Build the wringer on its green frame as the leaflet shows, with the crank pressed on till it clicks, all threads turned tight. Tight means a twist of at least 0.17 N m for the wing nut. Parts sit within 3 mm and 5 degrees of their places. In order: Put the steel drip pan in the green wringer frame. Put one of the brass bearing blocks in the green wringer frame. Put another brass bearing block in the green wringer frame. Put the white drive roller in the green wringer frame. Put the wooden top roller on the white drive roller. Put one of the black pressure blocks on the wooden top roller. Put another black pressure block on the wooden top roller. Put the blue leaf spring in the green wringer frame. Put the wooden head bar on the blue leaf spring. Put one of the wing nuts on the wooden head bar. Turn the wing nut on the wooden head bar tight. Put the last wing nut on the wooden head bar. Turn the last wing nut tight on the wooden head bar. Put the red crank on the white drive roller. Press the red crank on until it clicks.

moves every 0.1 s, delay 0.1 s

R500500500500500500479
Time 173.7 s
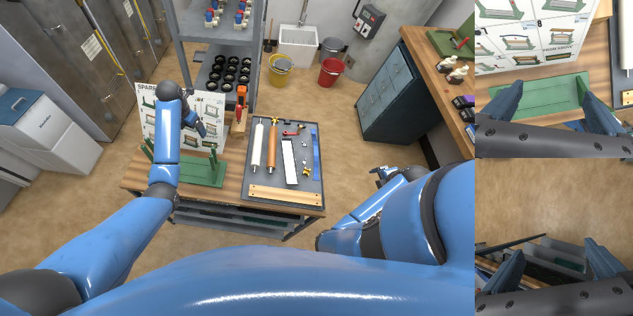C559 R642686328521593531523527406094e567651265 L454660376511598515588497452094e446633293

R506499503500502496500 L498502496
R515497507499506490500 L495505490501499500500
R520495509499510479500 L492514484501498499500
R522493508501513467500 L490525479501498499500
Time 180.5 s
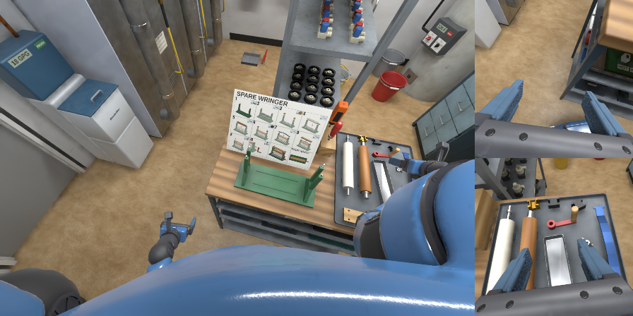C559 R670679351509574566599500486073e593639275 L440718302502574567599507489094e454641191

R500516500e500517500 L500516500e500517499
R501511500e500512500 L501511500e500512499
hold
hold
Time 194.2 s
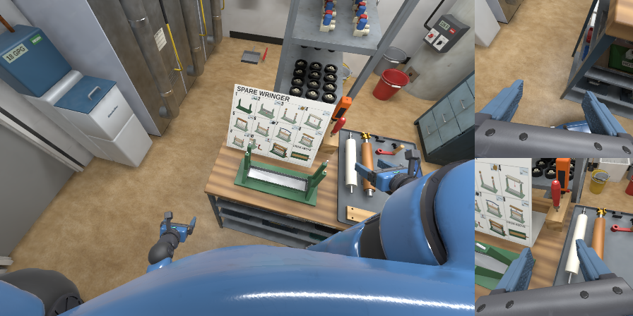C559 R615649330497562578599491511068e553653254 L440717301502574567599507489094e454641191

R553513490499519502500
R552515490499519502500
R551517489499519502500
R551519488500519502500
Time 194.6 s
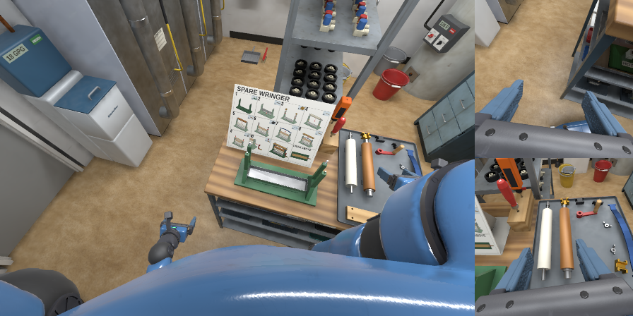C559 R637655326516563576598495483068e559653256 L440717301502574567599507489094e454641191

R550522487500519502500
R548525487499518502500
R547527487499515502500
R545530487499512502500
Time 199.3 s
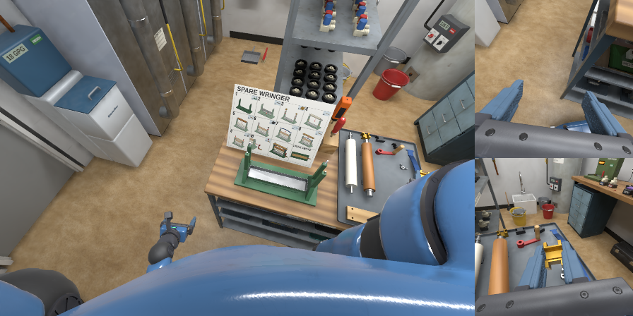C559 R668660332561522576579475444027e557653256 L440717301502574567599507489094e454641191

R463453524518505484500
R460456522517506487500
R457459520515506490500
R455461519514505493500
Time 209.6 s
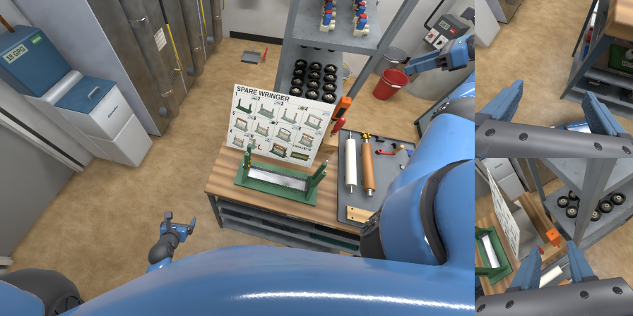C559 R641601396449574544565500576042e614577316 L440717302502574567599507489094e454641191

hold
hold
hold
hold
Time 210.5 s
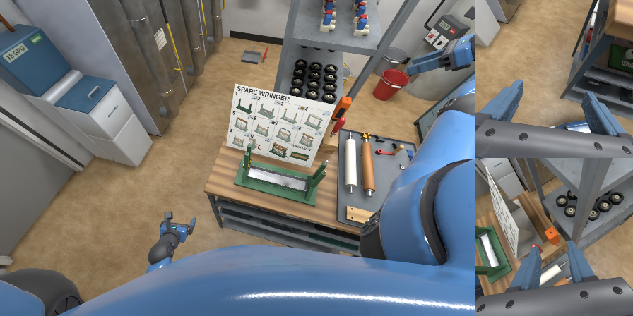C559 R642601396450574544565500576042e617574315 L440718301502574567599507489094e455641190

B493485504
B491482504
B489480505
B487477506
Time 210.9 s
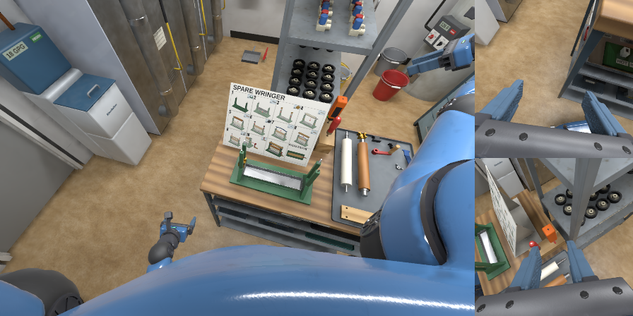C559 R642601396449574544565500576042e617574316 L440718301502574567599507489094e456641190

B486475507
B485472507
B484470508
B483468508
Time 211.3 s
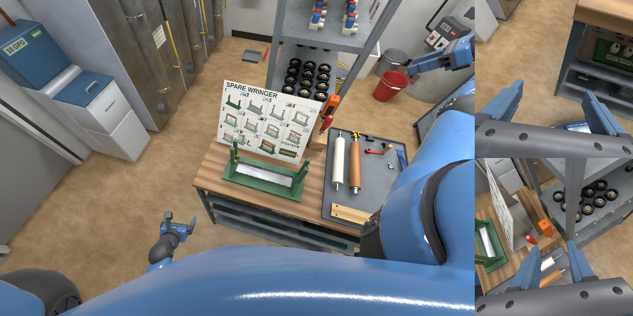C559 R642601396449574544565500576042e618574316 L440718301502574567599507489094e457641190

B482466509
B482464509
B481463510
B480462510
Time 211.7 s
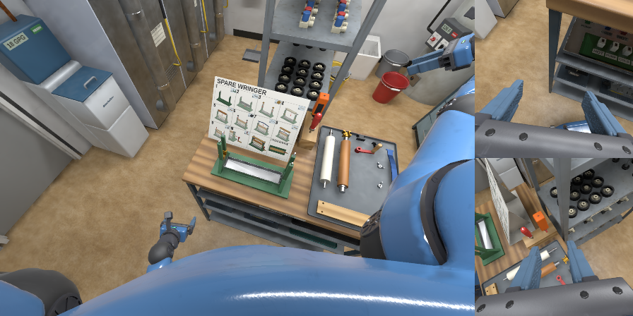C559 R642601396449574544565500576042e616574316 L440718301502574567599507489094e454641191

B479461510
B479460510
B478459510
B478458511
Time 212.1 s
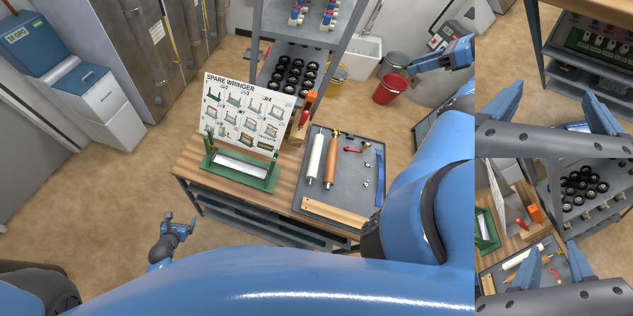C559 R642601396449574544565500576042e616574316 L440718301502574567599507489094e454641191

B478459511
B479459510
B479460510
B479460510
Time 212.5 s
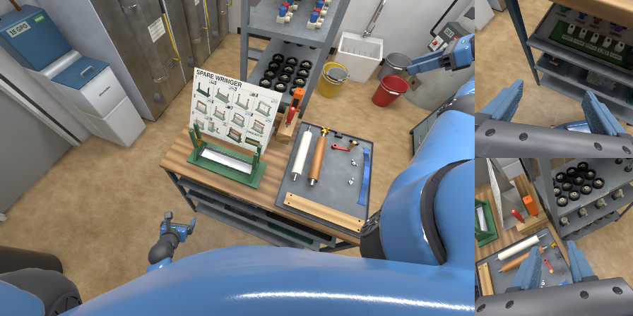C559 R642601396449574544565500576042e617574316 L440717302502574567599507489094e456641190

B479461510
B480462510
B481464510
B482466509
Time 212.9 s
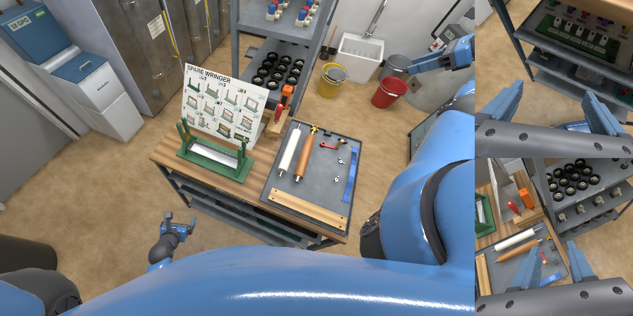C559 R642601396449574544565500576042e617574316 L440717302502574567599507489094e456641190

B483468508
B484469508
B485471507
B486474507
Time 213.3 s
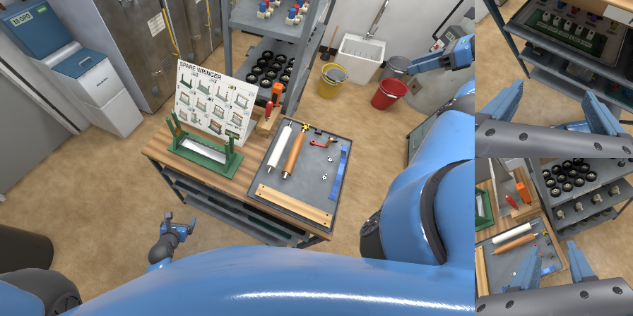C559 R642601396449574544565500576042e617574316 L440717301502574567599507489094e456641190

B487476506
B488479505
B490482505
B492485504
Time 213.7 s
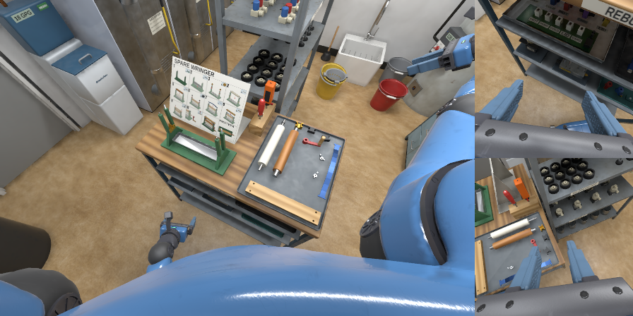C559 R642602396449574544565500576042e616574316 L439717302502574567599507489094e454641191

B494487503
B495491502
B497494502
B498497501
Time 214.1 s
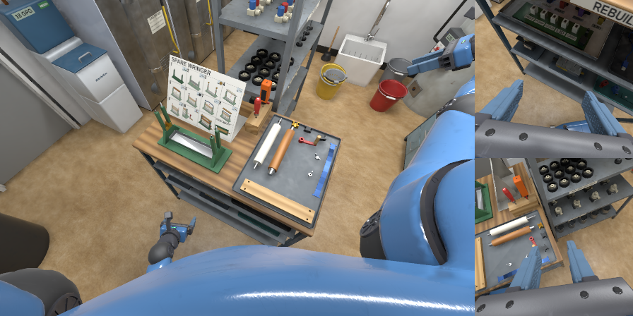C559 R642602396449574544565500576042e615574316 L439717301502574567599507489094e454641191

hold
hold
hold
hold
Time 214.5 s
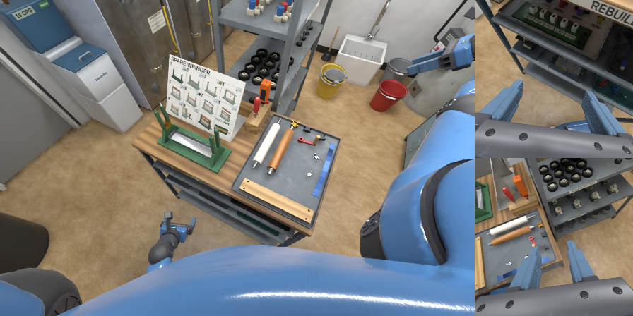C559 R642601396449574544565500576042e615574316 L440717301502574567599507489094e454641191

hold
hold
R500501500 L500501500
R499503500e500504500 L500504500e500504500
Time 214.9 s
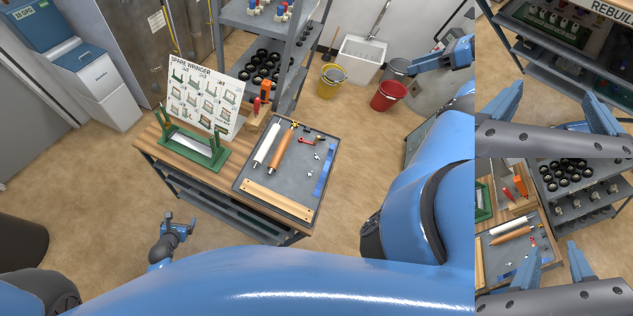C559 R642602396449574544565500576042e615574316 L440717301502574567599507489094e454641191

R499507500e500509500 L500508500e500509500
R500512500e500512500 L500512500e500513499
R500515500e500515500 L500515500e501516499
R500519500e500519500 L500518500e501519500
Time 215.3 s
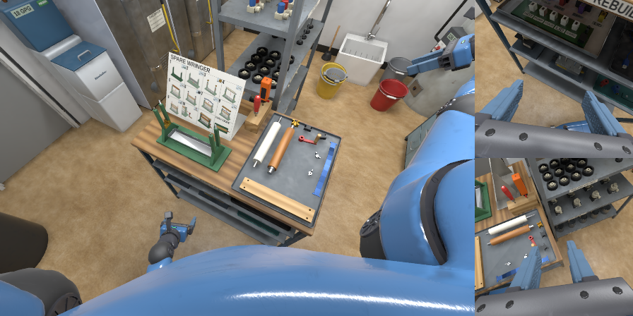C559 R642602396449574544565500576042e616575316 L440718302502574567599507489094e454642191

R500522500e500522500 L500522499e500520501
R500525500e500523499 L500526500e500521502
R500524499e500522500 L500524500e500521502
R500521499e500521500 L500520500e500520500
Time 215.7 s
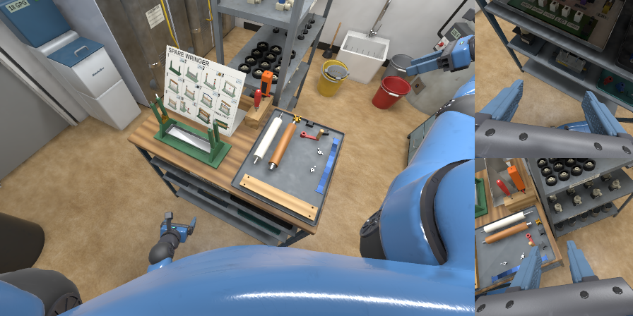C559 R642603396449574544565500576042e615575316 L440719301502574567599507489094e454641192

R500519500e500520500 L500519500e500520499
R500519500e500520500 L500519500e500520500
R500519500e500520500 L500519500e501520500
R500520500e500521500 L499520500e501520500
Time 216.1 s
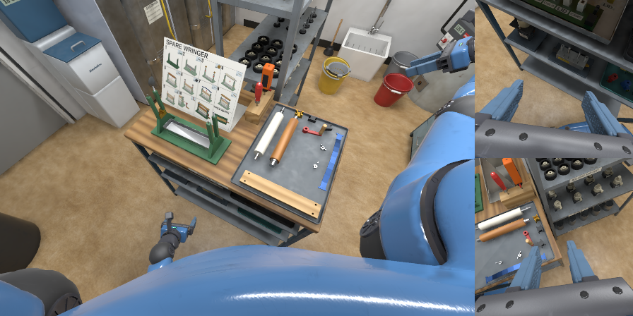C559 R642603396449574544565500576042e615576316 L440719302502574567599507489094e454642192

R500520500e500520500 L499520500e500520500
R500518500e500519500 L500518500e500519499
R500519500e500520500 L500520500e500520500
R500519499e500520500 L500520499e500520500
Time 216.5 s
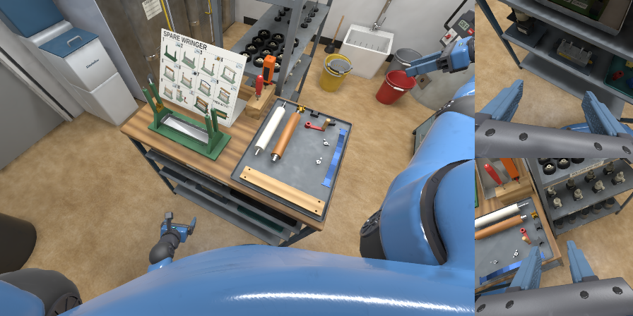C559 R642603396449574544565500576042e615576316 L440719301502574567599507489094e454642192

R500519499e500520500 L500519500e500520499
R500520500e500521500 L500520500e500520500
R500520500e500520500 L500520500e500520500
R500520500e500520500 L500520500e500520500
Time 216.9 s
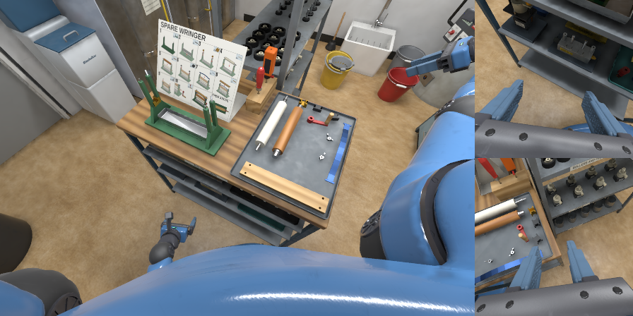C559 R642603396449574544565500576042e615575316 L440719301502574567599507489094e454641192

R500519500e500520500 L500519500e500520500
R499520500e500521500 L500520500e500520500
R499519500e500520500 L500519500e500520500
R500519500e500520500 L500519500e500520500
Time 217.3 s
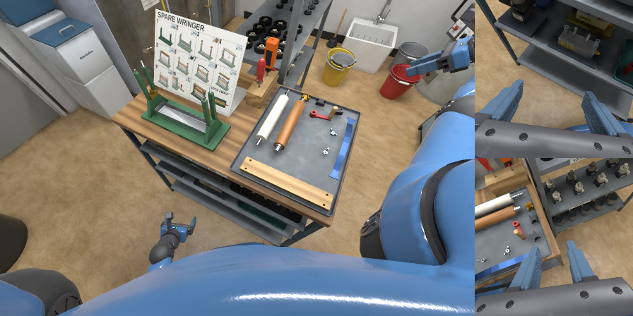C559 R642603396449574544565500576042e615576316 L440719301502574567599507489094e454642192

R500519500e500519500 L500519500e500520500
R500521500e500520500 L500521499e500520500
R500520500e500520500 L500520499e500520500
R500519500e500520500 L500519500e500520500
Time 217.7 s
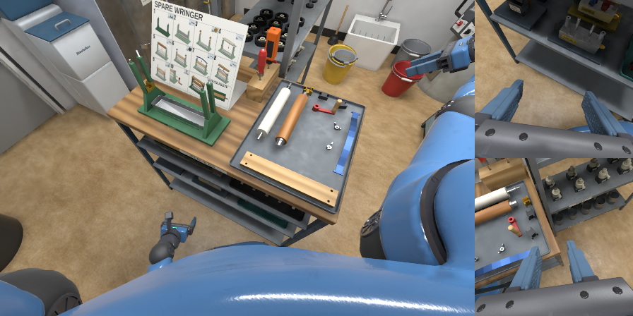C559 R642603396449574544565500576042e615575316 L440719301502574567599507489094e454641192

R500519499e500520500 L500520500e500520500
R500520499e500520500 L500520500e500520500
R500519500e500520500 L500519500e500520500
R500518500e500519500 L500518500e500520500
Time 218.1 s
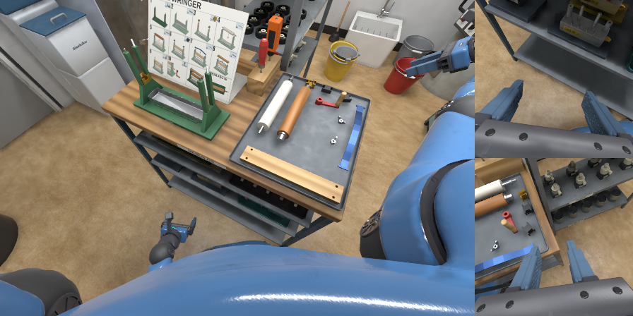C559 R642603396449574544565500576042e615576316 L440719301502574567599507489094e454642192

R500516500e500518500 L500516500e501519499
R500512500e500515500 L500512500e501517498
R500508500e500510500 L500509500e501512499
R500504500
